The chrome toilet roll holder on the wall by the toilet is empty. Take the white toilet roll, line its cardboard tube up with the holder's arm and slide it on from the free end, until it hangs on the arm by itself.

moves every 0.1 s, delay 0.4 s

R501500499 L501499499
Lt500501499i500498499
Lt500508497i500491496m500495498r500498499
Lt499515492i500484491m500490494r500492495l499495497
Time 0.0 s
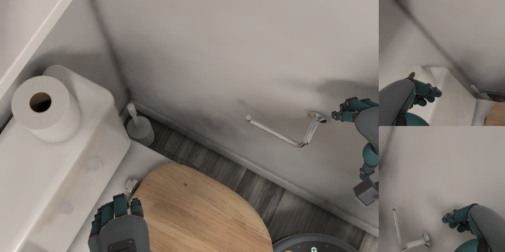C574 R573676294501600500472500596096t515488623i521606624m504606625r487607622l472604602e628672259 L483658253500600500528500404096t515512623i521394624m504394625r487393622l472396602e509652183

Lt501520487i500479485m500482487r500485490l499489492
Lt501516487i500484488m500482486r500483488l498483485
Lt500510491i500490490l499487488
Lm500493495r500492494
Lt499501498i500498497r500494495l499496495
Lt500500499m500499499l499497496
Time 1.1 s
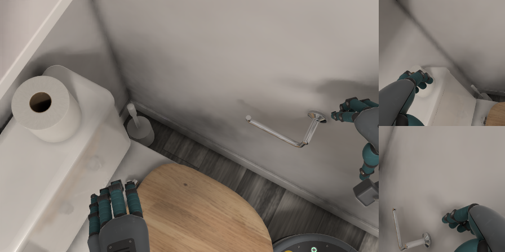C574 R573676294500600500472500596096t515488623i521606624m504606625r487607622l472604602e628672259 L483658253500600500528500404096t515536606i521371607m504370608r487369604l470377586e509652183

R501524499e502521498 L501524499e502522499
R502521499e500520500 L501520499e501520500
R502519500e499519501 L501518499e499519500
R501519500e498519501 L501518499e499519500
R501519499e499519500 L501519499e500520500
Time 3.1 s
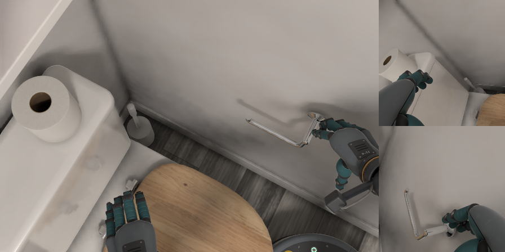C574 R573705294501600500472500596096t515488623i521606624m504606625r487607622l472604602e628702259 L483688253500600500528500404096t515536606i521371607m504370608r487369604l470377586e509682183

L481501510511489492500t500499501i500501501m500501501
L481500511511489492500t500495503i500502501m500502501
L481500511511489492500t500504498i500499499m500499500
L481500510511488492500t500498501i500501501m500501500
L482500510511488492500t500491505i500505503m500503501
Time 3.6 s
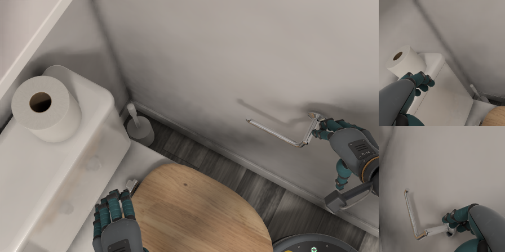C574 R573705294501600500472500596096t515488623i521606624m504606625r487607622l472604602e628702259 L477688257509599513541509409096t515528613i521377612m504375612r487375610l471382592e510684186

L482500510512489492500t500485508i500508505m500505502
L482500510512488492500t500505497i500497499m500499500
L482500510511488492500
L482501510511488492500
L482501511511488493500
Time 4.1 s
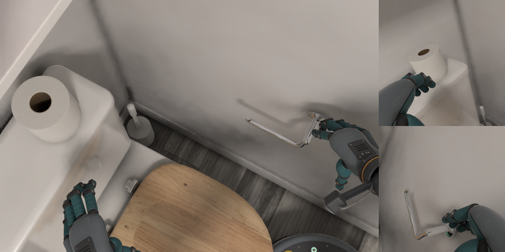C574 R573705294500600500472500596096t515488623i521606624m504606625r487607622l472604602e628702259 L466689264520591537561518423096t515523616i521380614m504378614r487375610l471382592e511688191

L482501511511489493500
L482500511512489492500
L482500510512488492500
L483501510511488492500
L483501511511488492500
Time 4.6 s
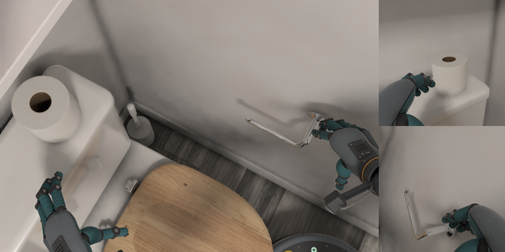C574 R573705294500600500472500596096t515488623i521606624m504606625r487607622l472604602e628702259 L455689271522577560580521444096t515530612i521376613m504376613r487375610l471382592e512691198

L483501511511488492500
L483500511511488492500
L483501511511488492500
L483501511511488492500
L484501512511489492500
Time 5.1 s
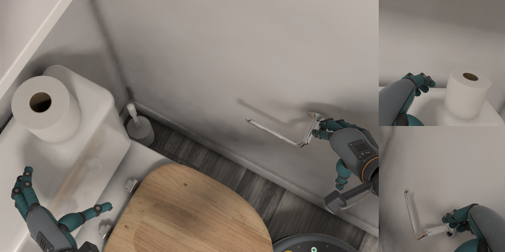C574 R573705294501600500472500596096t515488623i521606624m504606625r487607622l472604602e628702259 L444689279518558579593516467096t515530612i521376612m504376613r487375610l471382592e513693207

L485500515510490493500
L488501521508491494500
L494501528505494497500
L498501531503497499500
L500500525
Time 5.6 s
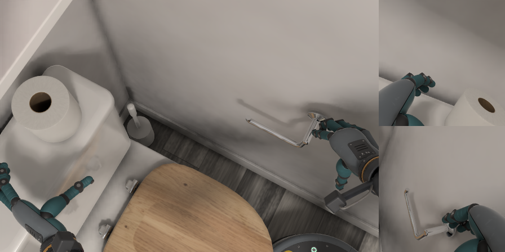C574 R573705294501600500472500596096t515488623i521606624m504606625r487607622l472604602e628702259 L434689286507538592599505491096t515530612i521376612m504376613r487375610l471382591e514693217

L501499516
L502499506
hold
hold
hold
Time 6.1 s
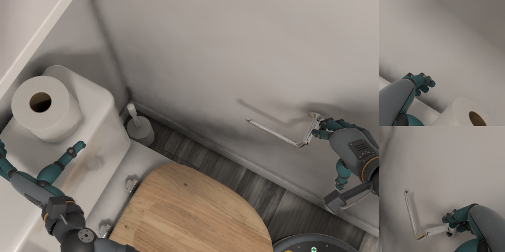C574 R573706294501600500472500596096t515488623i521606624m504606625r487607622l472604602e628702259 L431690301502531595600500498096t515530612i521376612m504376613r487375610l471382591e514689227

hold
hold
L503498499
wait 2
L502502505i500502501m500500501r500501501l500499499
L501505511t500499500i500503501m499500500r500502501
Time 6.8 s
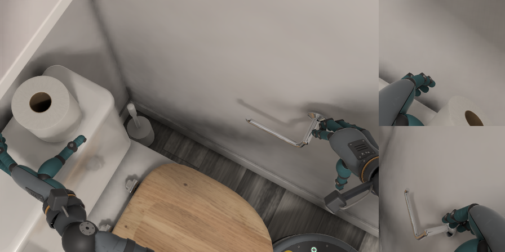C574 R573705294501600500472500596096t515488623i521606624m504606625r487607622l472604602e628702259 L431690302501531595600500498096t515530612i521376612m504376613r487375610l471382591e514690228

L501509520t500493504i500505503m500502501
L501511526500500499500t500499501i500500501m500501500
L501508525t500495503i500503501m500502501
L501504520t500489506i500507503m500505502
L501501514t500502499i500498499m500500501
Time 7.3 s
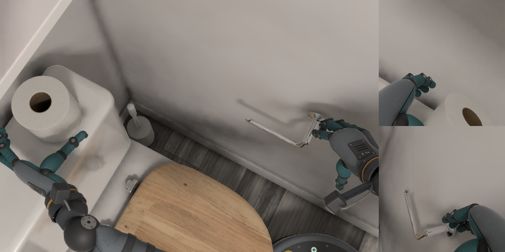C574 R573705294500600500472500596096t515488623i521606624m504606625r487607622l472604602e628702259 L431692307502531595600500498096t515529613i521379614m504376614r487377610l471381591e514688231

L502499508m500498500
hold
L502499500
hold
Lt500495503i500506504m500505504r500503503l501505505
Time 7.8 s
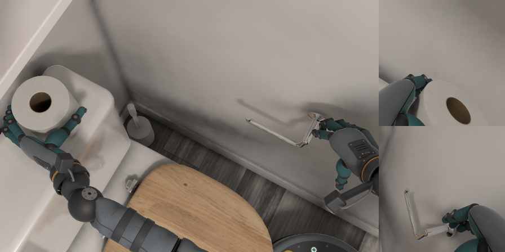C574 R573705294501600500472500596096t515488623i521606624m504606625r487607622l472604602e628702259 L431695318502531595600499498096t515526615i521379615m504378615r487377610l471381590e512681237

hold
Li500506504m500506504r500504503l500505505
Li500505503m500506503r500505504l500505504
Li500501501m500506504r500505503l500505504
Lt500498501i500499499m500505503r500505503l500504503
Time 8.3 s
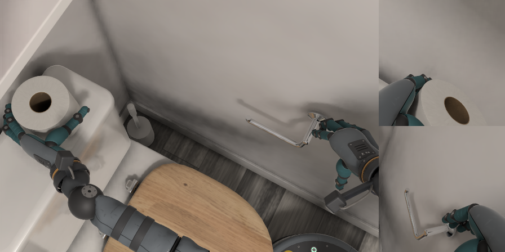C574 R573706294501600500472500596096t515488623i521606624m504606625r487607622l472604602e628702259 L431696318502531595600499498096t515525616i521382617m504381618r487379613l472385594e512681238

Lt500497502m500505503r500505503l500504503
Lt500496502m500506503r500504503l500507504
Lt500496502m500505502r500504503l500506504
Lt500497502i500499500m500500499r500505503
Lt500496502i500501501m500501500l500498499
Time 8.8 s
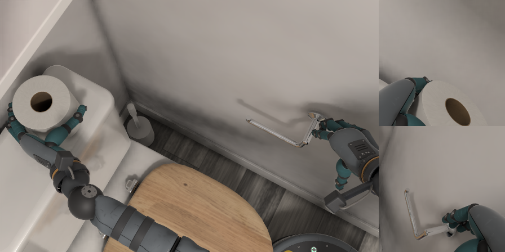C574 R573705294500600500472500596096t515488623i521606624m504606625r487607622l472604602e628702259 L431696318502531595600499498096t515521618i521384618m504389623r488387618l472392600e512681238

Lt500488503i500506502m500505501
Lt500480504i500510503m500509501r500503501
Li500508503m500510502r500504501
Lt499485503i500507503m500513502r500508502l500501500
hold
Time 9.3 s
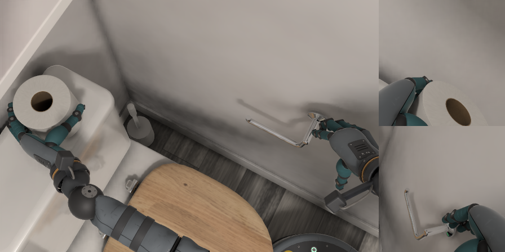C574 R573705294501600500472500596096t515488623i521606624m504606625r487607622l472604602e628702259 L431696318502531595600499498096t515515621i521386619m504391624r488392621l472396602e512681238

L502496498t499485503l500501501
L502492498t499483503m500511501r500504501
L502485495i500504501
L503478489
L502478485r501504501
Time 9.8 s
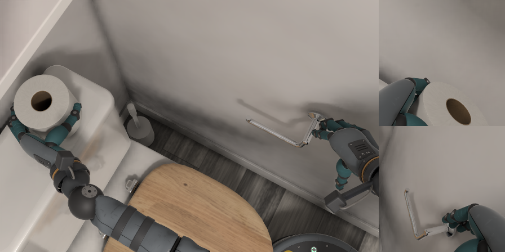C574 R573706294501600500472500596096t515488623i521606624m504606625r487607622l472604602e628702259 L431695318502531595600499498096t515511622i521393622m504395625r487395622l472396602e512681238

L502483485m501510501
L502489489i500503501l500501500
hold
hold
Lm501510501
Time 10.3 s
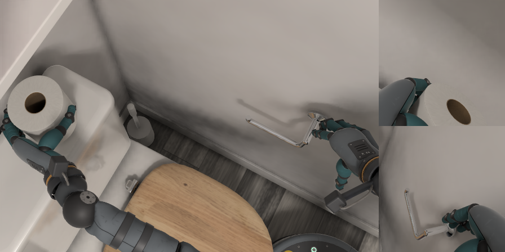C574 R573705294500600500472500596096t515488623i521606624m504606625r487607622l472604602e628702259 L431686312502531595600499498096t515509623i521395622m503396625r488396623l472397603e513684235

hold
L504497498500501502500
L508495497500502504500
L517494495500503507500
L526493493500506511500
L532494493500508514500t500487502r500503501
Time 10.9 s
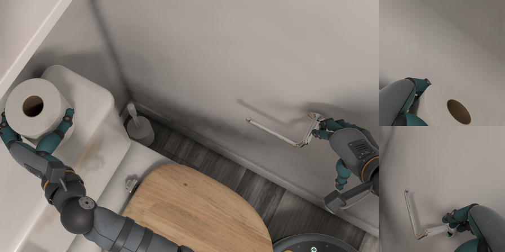C574 R573706294501600500472500596096t515488623i521606624m504606625r487607622l472604602e628702259 L431685311502531595600500498096t515508623i521395622m504397625r488396623l472398603e513685234

L535497494500508515500
L536501496500508515500
L536504499500509515500
L534507501500509515500t500482504i500507503m501515500l500503502
L534511502500509515500
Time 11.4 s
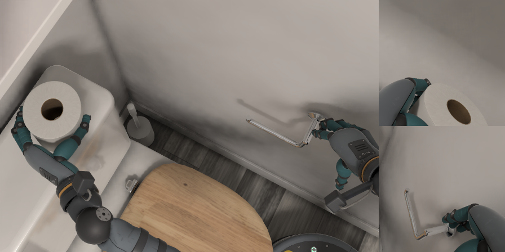C574 R573705294501600500472500596096t515488623i521606624m504606625r487607622l472604602e628702259 L443683309505532595598519488096t515508623i521395622m504397625r488397623l472398603e520695226

L534513503500509515500i500506503l500503502e512509487
L533514505499508515500
L532515506499508516500i499506502
L531517506500509516500m500513500
L530518507500509516500
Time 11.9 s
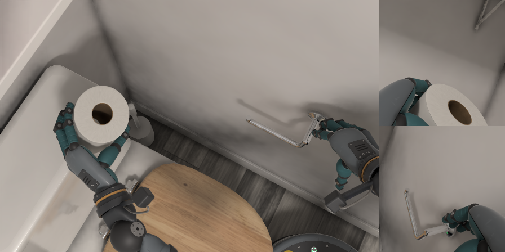C574 R573705294501600500472500596096t515488623i521606624m504606625r487607622l472604602e628702259 L462688309511535593585546473096t515508624i521396624m504398625r488397623l472400605e527702216

L530519508499509516500
L529519509499509516500
L528520509500509516500
L528521509500508516500
L527521509499508516500
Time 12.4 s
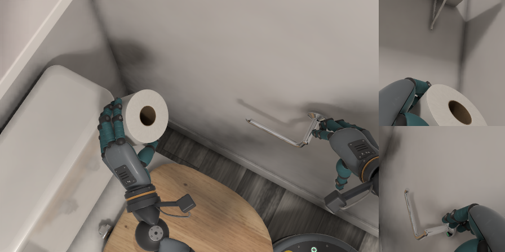C574 R573706294501600500472500596096t515488623i521606624m504606625r487607622l472604602e628702259 L479698312514539591562568461094t515507624i520397624m503399626r488398623l472401605e535706215

L527522509499509515500
L526523509500509515500
L526522510500508516500
L526522510499508516500
L525523510499508516500t499483503i500504501m502512501r499502500
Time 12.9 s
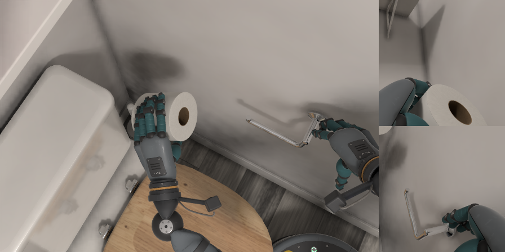C574 R573706294501600500472500596096t515488623i521606624m504606625r487607622l472604602e628702259 L494710317516545588533582452094t515507624i520397624m503399626r488398623l472401605e541707220

L525523510499509516500
L524522510499509515500
L523522510499508515500
L520518508500506512500
L514512505500504508500
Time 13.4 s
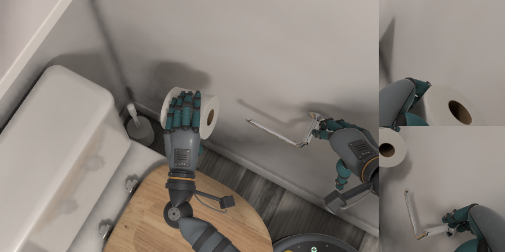C574 R573705294501600500472500596096t515488623i521606624m504606625r487607622l472604602e628702259 L508724323516550585499586449094t515507624i521397624m504399626r487399623l472401605e542706226

L508506502500503505500
Lm500513500r500503500
hold
L501499499
Lm501513500r501504501
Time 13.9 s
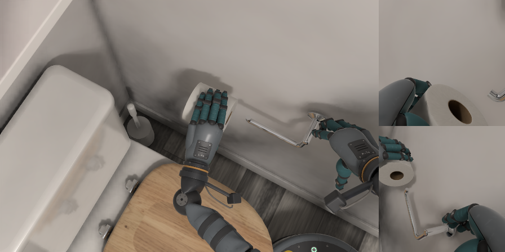C574 R573706294501600500472500596096t515488623i521606624m504606625r487607622l472604602e627702259 L518734328515554583475583451094t515507625i521396624m504399626r487399623l472401605e541704231

L503500500
L506502502
L511504504
L517505505500501501500
L521505502
L521502496
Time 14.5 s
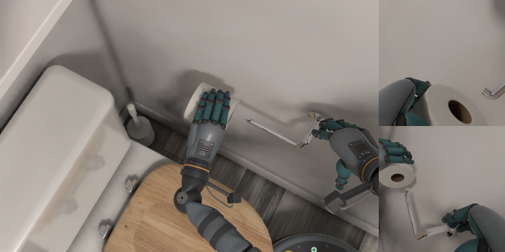C574 R573705294501600500472500596096t515488623i521606624m504606625r487607622l472604602e627702259 L519735328515554583474583451094t515507625i521397624m504399626r487399623l472401605e541703232

L522501490
L524500488
L526499486
L528499484t498483503i500503501e518508476
L530499483e513507472
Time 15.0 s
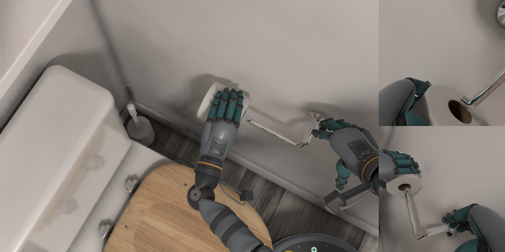C574 R573706294501600500472500596096t515488623i521606624m504606625r487607622l472604602e627702259 L528737328515554583473583451094t515507625i521397624m504399626r487399623l472401605e548706229

L531499483e511505472
L530500484e510504475
L527502486e508502479
L521504489e505501485
L514507492e503500493
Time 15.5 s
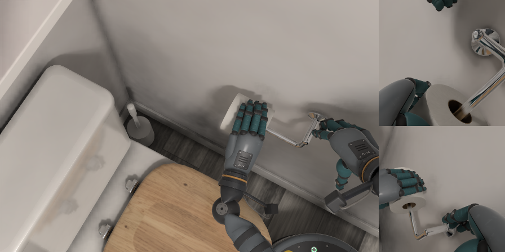C574 R573705294501600500472500596096t515488623i521606624m504606625r487607622l472604602e627702259 L543737320515554583473583451095t515507625i521396624m504399626r487399623l472401605e558710215

L507507496e500500499
L504506498e497500501
L501503499e496500501
hold
hold
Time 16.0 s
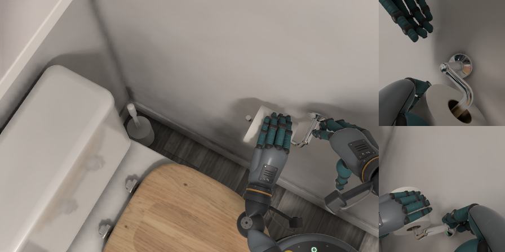C574 R573705294500600500472500596096t515488623i521606624m504606625r487607622l472604602e627702259 L554740314515554583473583451094t515507625i521396624m504399626r487399623l472401605e561711207

hold
Lt500492502i500502501m500507501r500502500
L501500499t501500500i499500500m500501500r500501500
Lt500501500i500499500m500499500r500499500l500499500
Li500499500m500499500r500498500l500498499
Lt500499500i500499500m500498500r500498499l500498499
Lt500499500i500499500r500498499l500497499
Lt501508496i500495497m500491496r500491495l500492495
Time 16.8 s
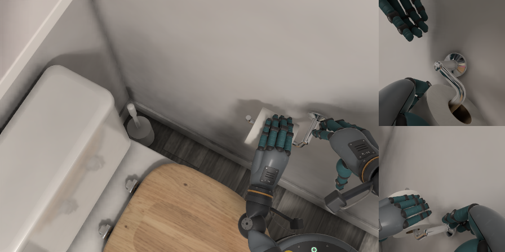C574 R573706294500600500472500596096t515488623i521606624m504606625r487607622l472604602e627702259 L555741314515554583473583451096t514511623i521393623m504397626r487397623l472401605e560711207

Lt501516492i500488492m500489493r500488494l500488492
Lt498514492i500489492m500487492r500490495l500489493
Lt500506496i500493492m500493496r500493496l500493495
L501499500500500500500i500499497l500495496
L501499500i500502501
Lt502500500
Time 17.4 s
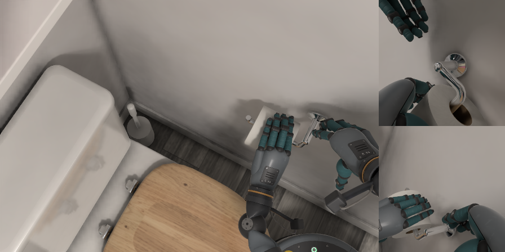C574 R573706294500600500472500596096t515488623i521606624m504606625r487607622l472604602e627702259 L555742314515554583473583451096t514524617i521381618m504384620r487385617l472390598e560711207

Lt501500499i500503502
L499498498t499505497i500497498m500496497r500495497l499496496
L498496495i500496497
L495491488t500504497e489500485
L490485480e479498473
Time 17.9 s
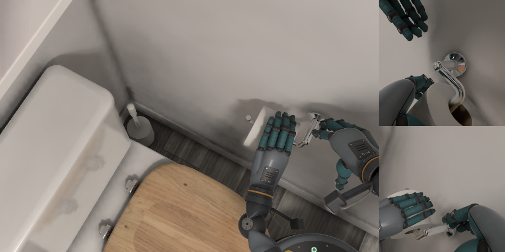C574 R573705294500600500472500596096t515488623i521606624m504606625r487607622l472604602e627702259 L555742314515554583473583451096t515524617i521381616m504381618r487381614l472385594e560711207

L486480473l500498498e474495465
L483475467e477491462
L482472464e482488462
L481472464
L485476470
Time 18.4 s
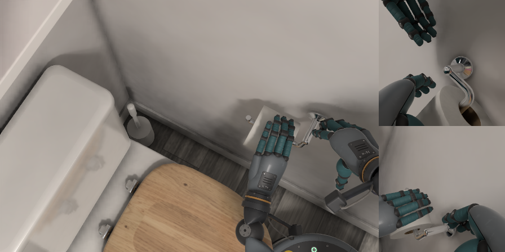C574 R573706294500600500472500596096t515488623i521606624m504606625r487607622l472604602e627702259 L551736307515554583473583451096t515530613i521378614m503377615r487377611l471383592e552710196

L490483479
L494491488
hold
L501499499
hold
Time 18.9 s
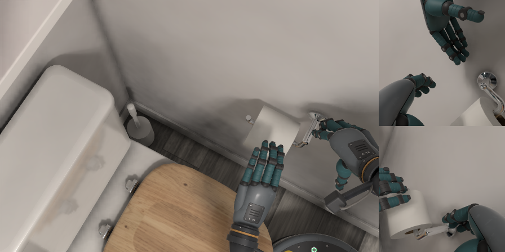C574 R573705294500600500472500596096t515488623i521606624m504606625r487607622l472604602e627702259 L541723290515554583473583451096t515529613i521378613m503377615r487377611l471382591e545703178

hold
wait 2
L500500500
L499500500
L500500499
L501500499
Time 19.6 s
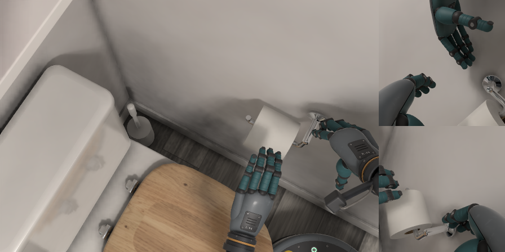C574 R573705294501600500472500596096t515488623i521606624m504606625r487607622l472604602e627702259 L540721288515554583473583451096t515529613i521378613m503377615r487377611l471382591e545703177

hold
hold
hold
hold
hold
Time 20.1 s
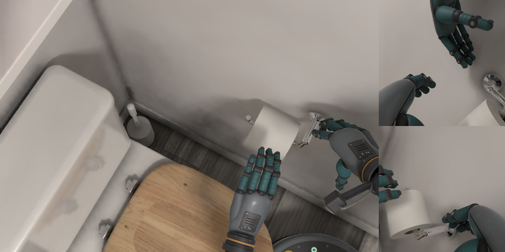C574 R573705294501600500472500596096t515488623i521606624m504606625r487607622l472604602e627702259 L540721288515554583473583451096t515529613i521378613m503377615r487377611l471382591e545703177

hold
hold
hold
hold
hold
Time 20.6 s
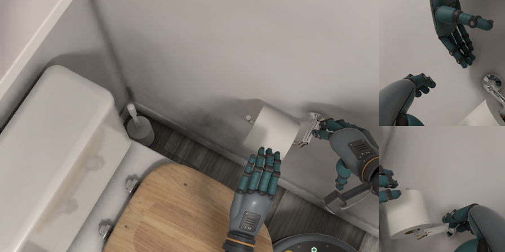C574 R573705294501600500472500596096t515488623i521606624m504606625r487607622l472604602e627702259 L540721288515554583473583451096t515529613i521378613m503377615r487377611l471382591e545703177

done
